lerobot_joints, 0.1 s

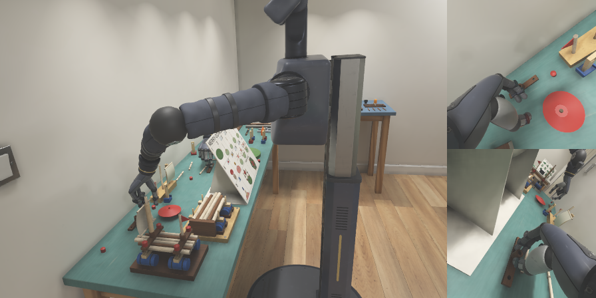R joints 53 54 -79 62 132 -69 -108, 490 -327 26, -2 18 -98, -6 98 18, 13, tips 15 33 125, 24 61 126, 7 61 125, -10 40 66, -21 39 60. L joints 86 38 -115 90 64 -53 67, 565 187 81, -27 0 -96, -96 -2 27, 28, tips 15 -26 124, 24 -68 126, 6 -69 125, -10 -41 66, -21 -39 60. Torso joints 725. Base. Camera 30 1064 620, 25 -91 -33, -97 -24 -7
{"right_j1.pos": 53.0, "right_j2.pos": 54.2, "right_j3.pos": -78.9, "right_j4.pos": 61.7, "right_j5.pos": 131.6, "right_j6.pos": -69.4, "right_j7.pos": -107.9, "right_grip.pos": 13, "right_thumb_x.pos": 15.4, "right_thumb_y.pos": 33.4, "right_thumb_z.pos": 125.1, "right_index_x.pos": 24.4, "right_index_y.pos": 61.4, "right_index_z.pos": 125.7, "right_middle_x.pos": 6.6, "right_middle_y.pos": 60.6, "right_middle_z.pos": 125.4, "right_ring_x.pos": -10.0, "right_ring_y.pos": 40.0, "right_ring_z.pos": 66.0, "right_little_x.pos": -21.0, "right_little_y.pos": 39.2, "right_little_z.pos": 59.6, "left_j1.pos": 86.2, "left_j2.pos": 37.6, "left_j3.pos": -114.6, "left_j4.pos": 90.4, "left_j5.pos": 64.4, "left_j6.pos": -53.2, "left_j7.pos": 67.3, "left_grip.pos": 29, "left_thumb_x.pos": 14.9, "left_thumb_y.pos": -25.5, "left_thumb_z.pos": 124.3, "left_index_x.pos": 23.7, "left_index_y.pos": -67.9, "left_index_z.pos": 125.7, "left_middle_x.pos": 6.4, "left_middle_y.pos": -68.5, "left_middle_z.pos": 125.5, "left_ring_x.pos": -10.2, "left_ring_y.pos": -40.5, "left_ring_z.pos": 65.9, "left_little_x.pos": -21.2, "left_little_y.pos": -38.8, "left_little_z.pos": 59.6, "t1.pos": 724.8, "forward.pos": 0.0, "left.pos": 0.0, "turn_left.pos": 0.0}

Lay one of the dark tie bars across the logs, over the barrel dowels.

{"right_j1.pos": 52.8, "right_j2.pos": 53.9, "right_j3.pos": -78.9, "right_j4.pos": 61.2, "right_j5.pos": 131.7, "right_j6.pos": -69.4, "right_j7.pos": -108.3, "right_grip.pos": 0, "right_thumb_x.pos": 15.4, "right_thumb_y.pos": 35.4, "right_thumb_z.pos": 124.3, "right_index_x.pos": 23.7, "right_index_y.pos": 59.8, "right_index_z.pos": 125.5, "right_middle_x.pos": 6.5, "right_middle_y.pos": 57.0, "right_middle_z.pos": 125.2, "right_ring_x.pos": -10.0, "right_ring_y.pos": 40.1, "right_ring_z.pos": 65.5, "right_little_x.pos": -20.7, "right_little_y.pos": 39.2, "right_little_z.pos": 59.6, "left_j1.pos": 83.8, "left_j2.pos": 36.8, "left_j3.pos": -114.9, "left_j4.pos": 87.4, "left_j5.pos": 49.1, "left_j6.pos": -47.0, "left_j7.pos": 76.1, "left_grip.pos": 29, "left_thumb_x.pos": 15.0, "left_thumb_y.pos": -25.4, "left_thumb_z.pos": 124.3, "left_index_x.pos": 23.6, "left_index_y.pos": -67.5, "left_index_z.pos": 125.7, "left_middle_x.pos": 6.4, "left_middle_y.pos": -68.0, "left_middle_z.pos": 125.5, "left_ring_x.pos": -10.2, "left_ring_y.pos": -40.6, "left_ring_z.pos": 65.3, "left_little_x.pos": -20.8, "left_little_y.pos": -38.8, "left_little_z.pos": 59.7, "t1.pos": 727.2, "forward.pos": 0.0, "left.pos": 0.0, "turn_left.pos": 0.0}
